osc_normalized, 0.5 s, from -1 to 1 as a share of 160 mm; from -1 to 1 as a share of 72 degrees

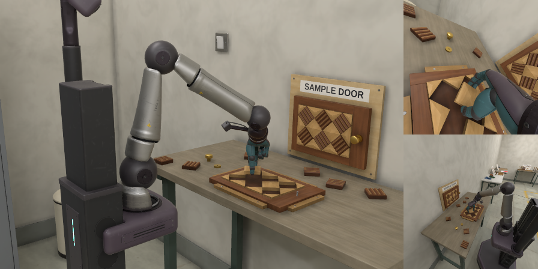R 467 -85 856, 1 1 -100, 73 68 2, 51, tips 15 14 125, 24 80 126, 7 80 125, -10 43 56, -22 42 51. Base. Camera -620 -1150 1377, 61 75 -26, 78 -63 0

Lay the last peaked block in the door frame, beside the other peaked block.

[-0.012, -0.027, -0.011, -0.003, 0.004, 0.007, 0.24, 0.000, 0.000, 0.000, 0.000, 0.000, 0.000, 0.000, 0.000, 0.000, 0.000, 0.000, 0.000, 0.000, 0.000, 0.000, 0.000, 0.000, 0.000]
